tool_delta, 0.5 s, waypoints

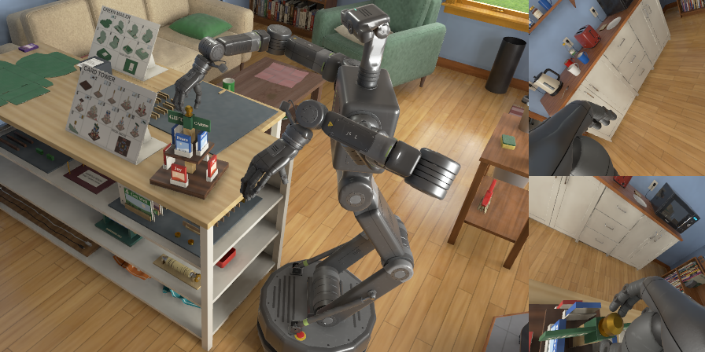R -210 875 1534, 0 100 0, -79 1 -61, 38, tips 15 20 124, 24 73 125, 6 73 125, -10 41 66, -21 39 60. L 54 767 972, 0 100 0, 89 0 45, 96, tips 15 12 123, 21 -106 124, 4 -106 125, -13 -107 122, -28 -104 102. Base. Camera 1183, 4 60 80, 100 -7 0

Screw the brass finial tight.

R500502500499500426485t499508500i499493500m500491500r500500500l500500500 L500499500 B500500500
